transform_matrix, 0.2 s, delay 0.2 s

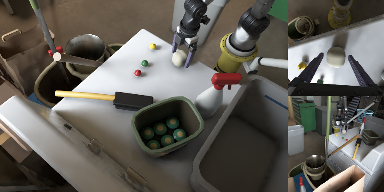R 330 107 953, 0 0 -100, -39 92 0, 80. Camera 591 666 1637, -11 -49 -86, -99 13 5
matrix: -0.920 -0.392 -0.003 0.330 -0.392 0.920 -0.001 0.107 0.004 0.000 -1.000 0.953; gripper: 0.080

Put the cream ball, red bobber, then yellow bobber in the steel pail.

matrix: -0.920 -0.392 0.000 0.330 -0.392 0.920 0.000 0.108 0.000 0.000 -1.000 0.940
